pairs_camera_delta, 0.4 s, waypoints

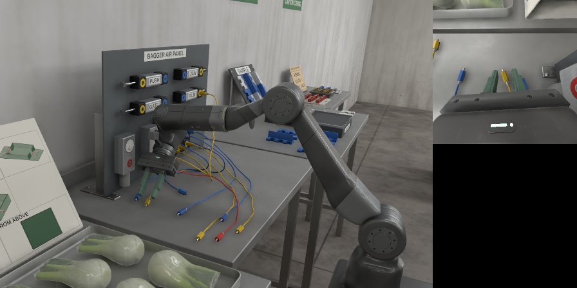R -199 142 1224, -27 86 -44, -95 -15 29, 30. Base. Camera 538, 6 -95 -29

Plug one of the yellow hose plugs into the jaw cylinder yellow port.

position x=+0 y=+17 z=+7 rotation rx=+0.0 ry=-0.8 rz=-0.2 | base forward=+1 left=+0 turn_left=+0.0
